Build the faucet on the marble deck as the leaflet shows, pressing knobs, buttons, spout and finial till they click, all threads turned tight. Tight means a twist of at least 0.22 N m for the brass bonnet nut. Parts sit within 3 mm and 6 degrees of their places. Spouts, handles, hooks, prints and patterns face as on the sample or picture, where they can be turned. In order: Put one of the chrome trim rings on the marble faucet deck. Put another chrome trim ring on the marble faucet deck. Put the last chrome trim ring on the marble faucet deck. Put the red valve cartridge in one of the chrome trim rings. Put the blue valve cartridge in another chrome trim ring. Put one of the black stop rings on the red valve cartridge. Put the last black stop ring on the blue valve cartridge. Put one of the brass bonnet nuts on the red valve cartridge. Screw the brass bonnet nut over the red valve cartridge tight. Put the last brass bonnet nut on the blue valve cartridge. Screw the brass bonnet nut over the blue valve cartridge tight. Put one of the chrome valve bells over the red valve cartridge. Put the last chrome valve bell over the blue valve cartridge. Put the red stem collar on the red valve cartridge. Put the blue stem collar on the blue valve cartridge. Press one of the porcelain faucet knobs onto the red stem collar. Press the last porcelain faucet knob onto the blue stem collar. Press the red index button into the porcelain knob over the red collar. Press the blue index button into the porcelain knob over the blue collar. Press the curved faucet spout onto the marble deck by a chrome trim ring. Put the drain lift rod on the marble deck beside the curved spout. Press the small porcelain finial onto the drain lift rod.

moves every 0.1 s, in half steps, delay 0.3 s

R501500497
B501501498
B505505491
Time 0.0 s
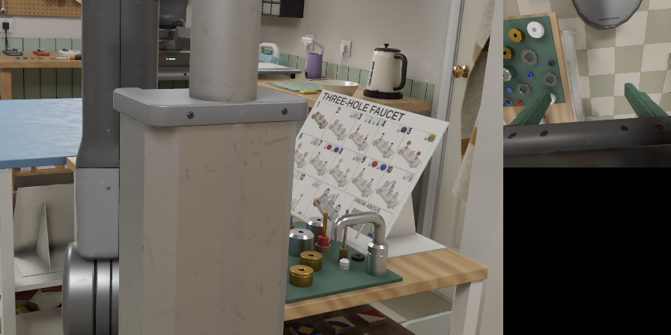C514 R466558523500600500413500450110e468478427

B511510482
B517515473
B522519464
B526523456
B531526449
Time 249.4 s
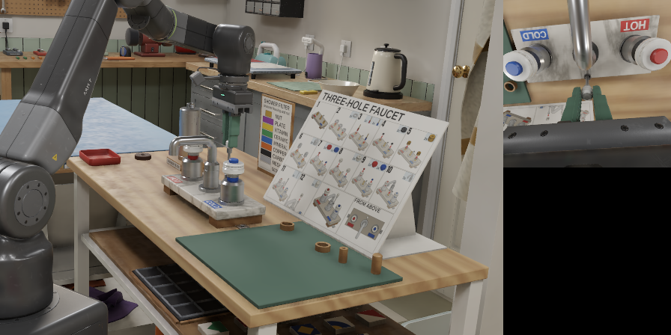C514 R490589641500600500450500587017e435500573

R499500498
hold
hold
R497494499
R494478496
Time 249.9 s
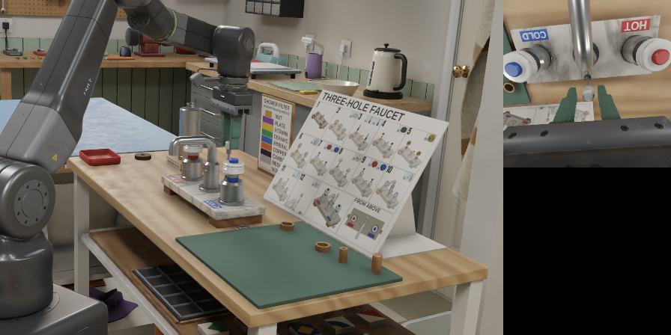C514 R490590641500600500450500587031e435500573

R486458490500500500521
R470438482
R454424475500500500529
R446420469
R448428468
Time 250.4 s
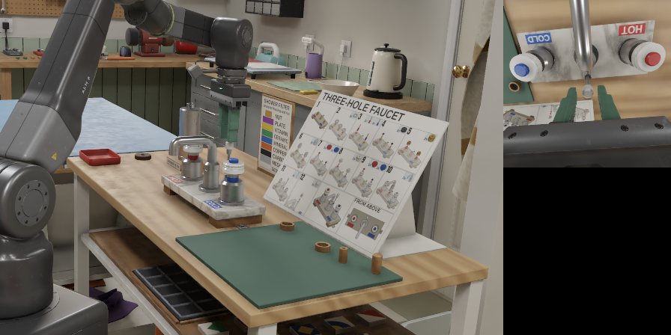C514 R488584640500600500450500587031e434499571

R456448474500500500500
R470470482
R483486489
hold
hold
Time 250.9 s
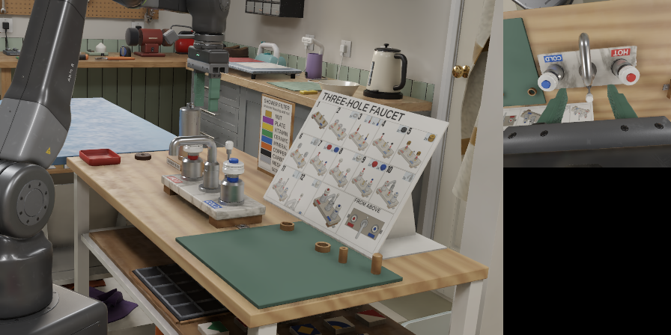C514 R475566633500600500451500587060e424489559

hold
hold
hold
hold
hold
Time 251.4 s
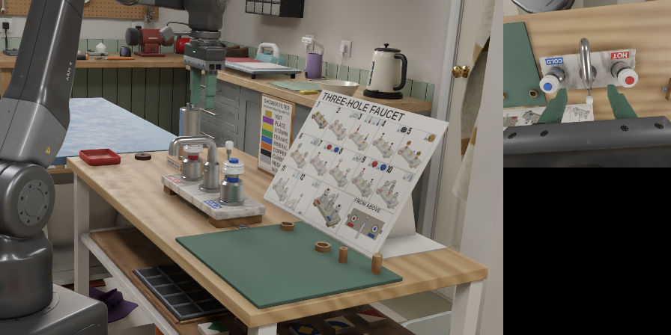C514 R474565632500600500450500587060e423488557

hold
hold
hold
hold
hold
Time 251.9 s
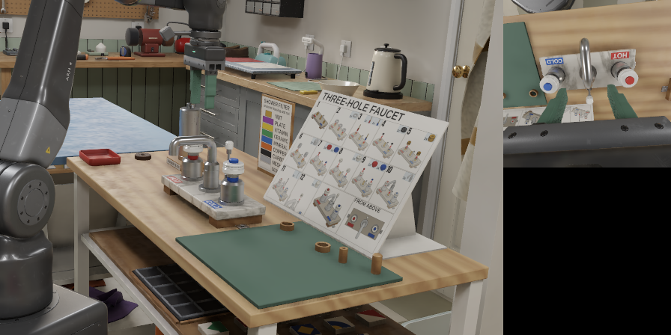C514 R474565632500600500450500587060e423488557

done
